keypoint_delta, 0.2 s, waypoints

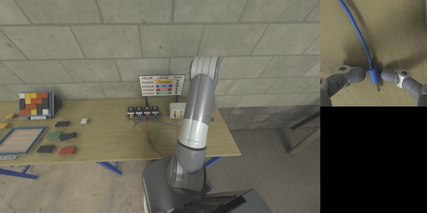R 368 827 487, 14 99 2, 36 -7 93, 25, tips 0 -25 158, 30 125 157, 0 23 160, -30 122 160. Base. Camera 833, 0 75 66, 100 0 0

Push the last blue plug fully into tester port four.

R500509500502499506497500494t500501500i500500500m500495500r500503497 B500500500
